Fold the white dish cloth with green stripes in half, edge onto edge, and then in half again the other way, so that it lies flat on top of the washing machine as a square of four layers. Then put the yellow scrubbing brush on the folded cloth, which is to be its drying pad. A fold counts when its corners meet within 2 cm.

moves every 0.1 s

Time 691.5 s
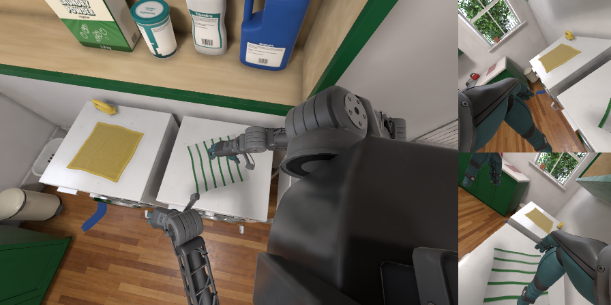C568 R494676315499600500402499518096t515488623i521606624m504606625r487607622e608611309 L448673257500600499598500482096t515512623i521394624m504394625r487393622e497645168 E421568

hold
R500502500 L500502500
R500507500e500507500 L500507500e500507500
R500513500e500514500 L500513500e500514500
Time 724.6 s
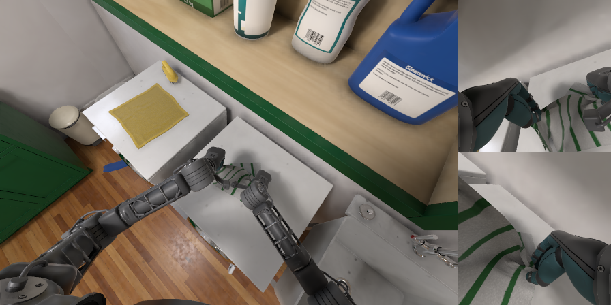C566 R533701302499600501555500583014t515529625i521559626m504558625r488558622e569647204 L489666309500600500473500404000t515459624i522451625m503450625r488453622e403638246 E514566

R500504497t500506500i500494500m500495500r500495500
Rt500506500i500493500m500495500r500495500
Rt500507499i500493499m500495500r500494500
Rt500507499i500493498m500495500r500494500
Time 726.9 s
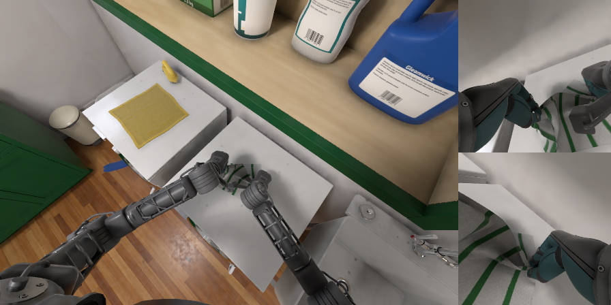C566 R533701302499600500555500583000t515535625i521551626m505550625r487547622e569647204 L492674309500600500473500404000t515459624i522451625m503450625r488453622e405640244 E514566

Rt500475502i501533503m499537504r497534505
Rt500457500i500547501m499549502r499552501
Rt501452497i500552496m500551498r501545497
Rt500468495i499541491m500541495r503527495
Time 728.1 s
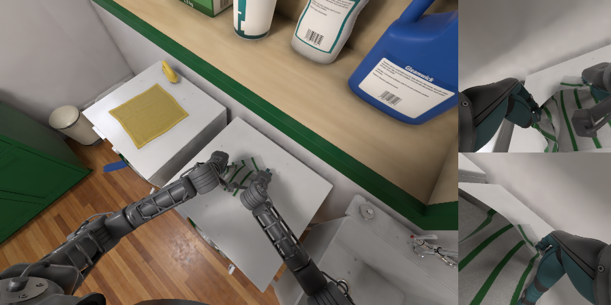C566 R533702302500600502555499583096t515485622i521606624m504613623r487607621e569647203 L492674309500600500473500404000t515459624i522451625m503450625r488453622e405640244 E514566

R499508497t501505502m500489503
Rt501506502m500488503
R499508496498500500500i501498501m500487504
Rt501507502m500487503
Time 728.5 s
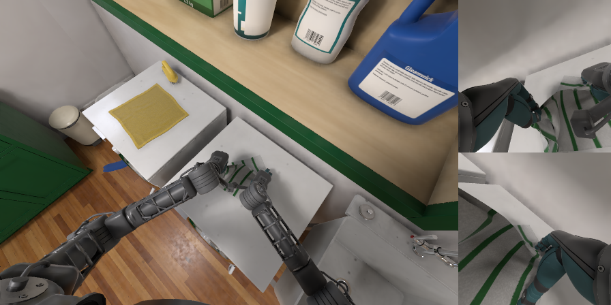C566 R533702303501600502555498583096t514485622i521605624m504610624r487607621e568647203 L492674309500600500473500404000t515459624i522451625m503450625r488453622e405640244 E514566

R499508496499500500500t501507502m500487503
hold
R500508495499500500500t502507503i499501500m501488503
hold
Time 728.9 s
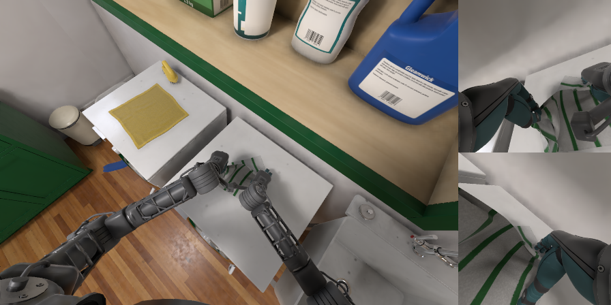C566 R533701303502600503555497583096t515487623i521604625m504605626r487607621e568647203 L492674309500600500473500404000t515459624i522451625m503450625r488453622e405640244 E514566

Ri499502499
Rt502507502
R500508496m500493501
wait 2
R500508496499500500500m500494501
Rm500495501
Rm500496501
Rm500497501
hold
Rm500498501
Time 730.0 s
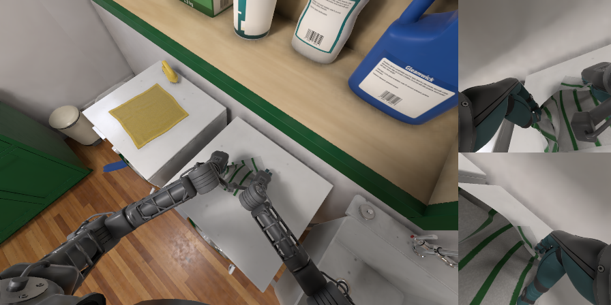C566 R533701302502600502555497583096t515489623i521603625m504604626r487607621e568647203 L492674309500600500473500404000t515459624i522451625m503450625r488453622e405640244 E514566

hold
Rm500499501
hold
Rm500499500
Rt501505501m501500500
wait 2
Rm500500501
Rt501504501m500500501
Rt501503500m500501501
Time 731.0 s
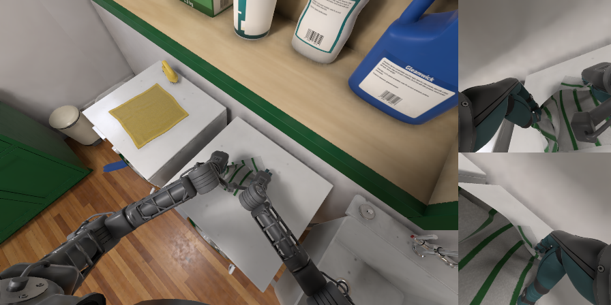C566 R533701302502600502555497583096t515490623i521603625m504605625r487607621e568647203 L492674309500600500473500404000t515459624i522451625m503450625r488453622e405640244 E514566

hold
hold
Rm500501500
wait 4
Rt501502501
hold
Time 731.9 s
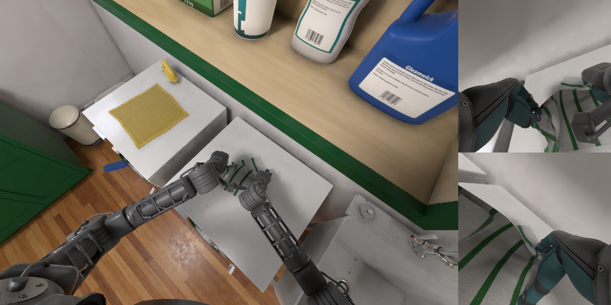C566 R533701302502600502555497583096t515489622i521603625m504607625r487607621e568647203 L492674309500600500473500404000t515459624i522451625m503450625r488453622e405640244 E514566

hold
hold
hold
Rm500499501
hold
hold
hold
hold
Rm500499501
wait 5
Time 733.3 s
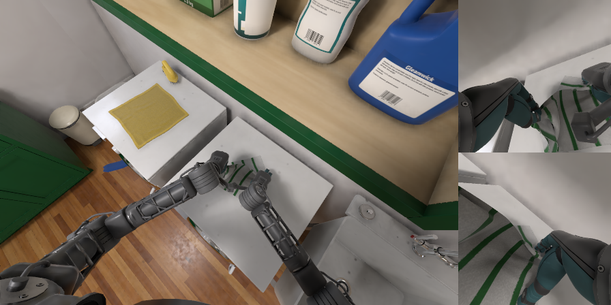C566 R533701302502600502555497583096t515489623i521604625m504607625r487607621e568647203 L492674309500600500473500404000t515459624i522451625m503450625r488453622e405640244 E514566

hold
hold
hold
hold
Rm500498501
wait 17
Rm500498500
R500500499500500500500t500511503i500495501m500493500r500494500
R500498498t500518502i500488501m500487500r500488500
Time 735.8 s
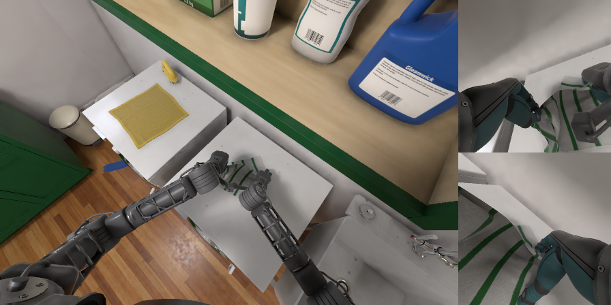C566 R533701302502600502555497583096t516491623i521603625m504605625r487606622e568647203 L492674309500600500473500404000t515459624i522451625m503450625r488453622e405640244 E514566

R501497498499500500500m500488500r500488500
R502495500499499500500t500510500i500494499m500488500r500488500
R502493502t500501499i500493499m500495500r500490500
R503494502500497500500t500501499i500498499m500495500r500495500
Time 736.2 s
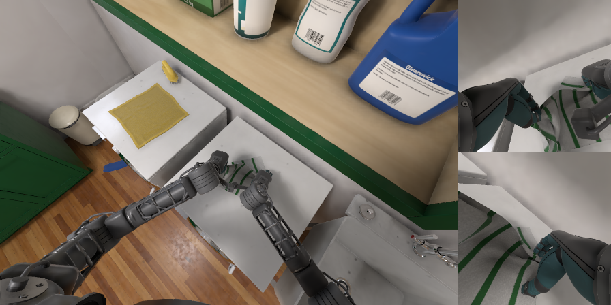C566 R533699302502600501554498584069t515507625i521591626m504590625r488590622e569647203 L492673309500600500473500404000t515459624i522451625m503450625r488453622e405640245 E514566

R504497503499496500500i500497500m500496500r500496500
R505499504499495501500t500503500m500499500r500496500
R505500504499495501500t500511500i500494500m500497500r500495500
R505501503499495501500t500503500i500499500m500499500r500496500
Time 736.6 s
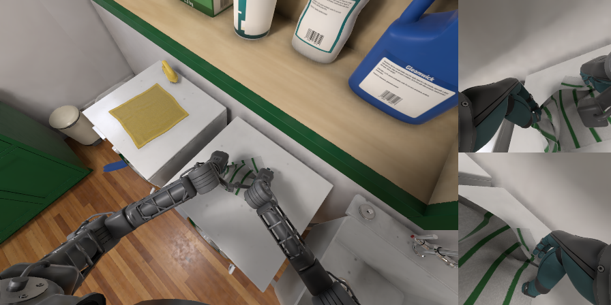C566 R535698303501600500549500587062t515510624i521587626m504587625r488585622e572646204 L492673309500600500473500404000t515459624i522451625m503450625r488453622e405640245 E514566

R504501504499496501500t500498500i500499500m500498500r500502500
R504502503499496501500r500503500
R503503502499497500500
R502506501
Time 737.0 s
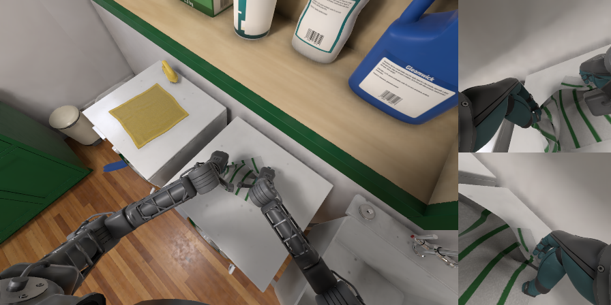C566 R537699304500600498544501590062t515508624i521586626m504586625r488586622e574645205 L492674309500600500473500404000t515459624i522451625m503450625r488453622e405640245 E514566

R500508501
R500509500
R500508499
R500510498
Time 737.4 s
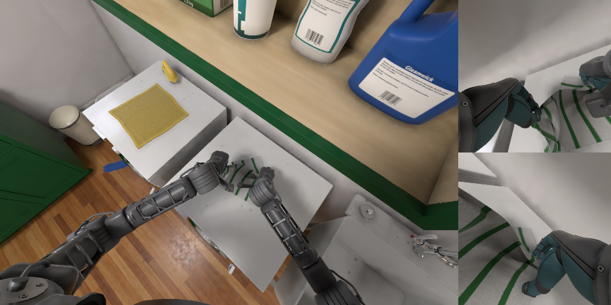C566 R537701305500600499543501590061t515508624i520585625m504584625r488586622e574645205 L492674309500600500473500404000t515459624i522451625m503450625r488453622e405640244 E514566

R499511498i501501500m500502501
Ri501502500m500503501
Rt500501500i502503500m500504501
hold
R500511496t501502500i502503500m500505501
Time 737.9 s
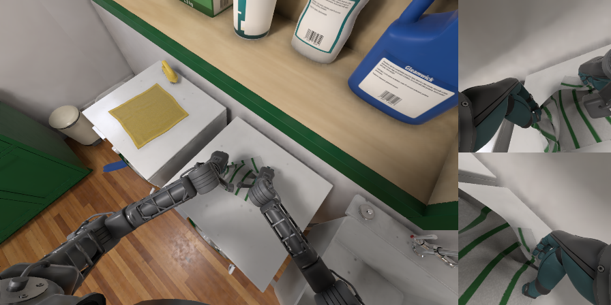C566 R537701306501600500543500590063t514507624i521585625m504584624r488586622e573646205 L492674309500600500473500404000t515459624i522451625m503450625r488453622e405640244 E514566

Rm500505502
R500507496i501503501
R500500496t501503501m501505502
R500497497t501502501m500505502
R501497501t500500501i500499500m500504501
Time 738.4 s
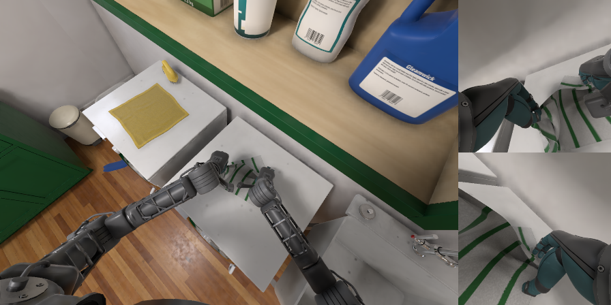C566 R537700305501600499543501590064t515509625i522588626m504588626r488586622e574645205 L492674309500600500473500404000t515459624i522451625m503450625r488453622e405640245 E514566

R501499504500500500500t500499500
R500502505i499498499m500498499
R499505503m500496499
R499508501
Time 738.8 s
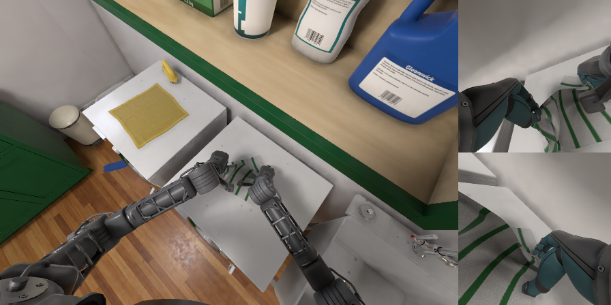C566 R537701307501600499543500590063t515508625i521586625m504587625r488586622e573645206 L492673309500600500473500404000t515459624i522451625m503450625r488453622e405640245 E514566

R499509499m500497500
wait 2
Ri500498501m501498501r500499500
R499507496t501505500i500494501m501495501r500495500
R499505496i500494500
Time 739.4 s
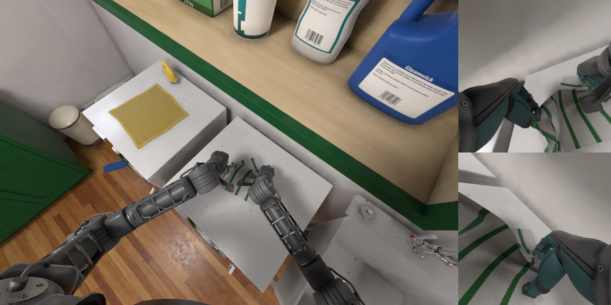C566 R537701307501600500543500590062t515507625i521585626m504584625r488585622e573645206 L492674309500600500473500404000t515459624i522451625m503450625r488453622e405640244 E514566

R499505496499500501500i500496500m500495501r500495500
Rt500504500i500496500m500495500r500495500
Rt500504500i500495500m500495500r500495500
Rt500504500m500495500r500495500
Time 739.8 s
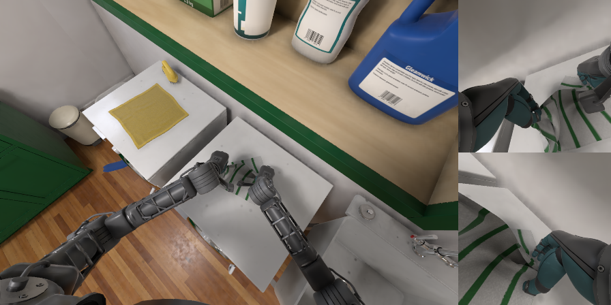C566 R537701307501600500543500590053t515511624i521580626m504578625r488578622e573646206 L492674309500600500473500404000t515459624i522451625m503450625r488453622e405640244 E514566

Rt500505500i500495500m500496500r500495500
Rt500505500i500495500m500496500r500495500
Rt500505500i500495500m500496500r500495500
Rt500505500i500495500m500496501r500495500
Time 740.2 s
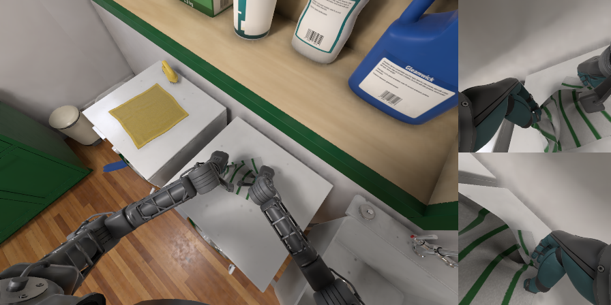C566 R537701307500600500543500590044t515515624i521575625m504574625r488572622e573645206 L492674309500600500473500404000t515459624i522451625m503450625r488453622e405640244 E514566

Rt500505500i500495500m500496501r500495500
Rt500505500i500495500m500496500r500495500
Rt500505500i500495500m500495500r500495500
Rt500505500i500495500m500495500r500495500
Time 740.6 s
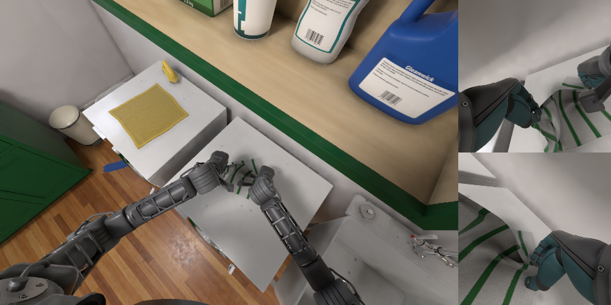C566 R537701307500600500543500590035t515519625i521570625m504568625r488566622e573645206 L492674309500600500473500404000t515459624i522451625m503450625r488453622e405640244 E514566

Rt500506500i500495500m500496500r500495500
Rt500506500i500495500m500496500r500495500
Rt500506500i500495500m500496500r500495500
Rt501506500i500495500m500496500r500495500
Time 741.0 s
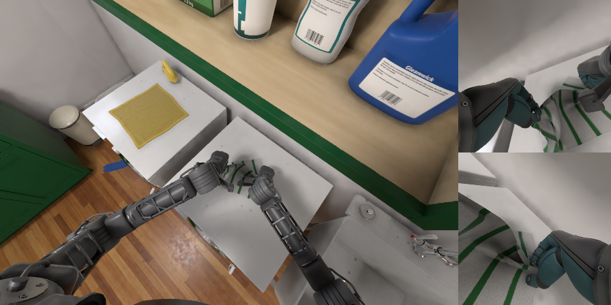C566 R537701307500600500543500590024t514524625i521565625m504563625r488560622e573645206 L492674309500600500473500404000t515459624i522451625m503450625r488453622e405640244 E514566

Rt501507500i500495500m500496500r500495500
Rt501507500i500495500m500496501r500495500
Rt500507499i500495500m500496500r500495500
Rt500507499i500495500m500495500r500495500
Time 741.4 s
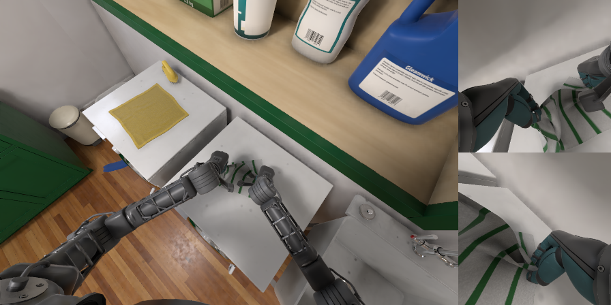C566 R537701307500600499543501590013t515530625i521559625m504558625r488554622e573645206 L492674309500600500473500404000t515459624i522451625m503450625r488453622e405640244 E514566

Rt500507500i500495500m500495500r500495500
Ri501495500m500496500r500495500
Rt500505500i501495500m500495500r500496500
Rt500507499i500494499m500495500
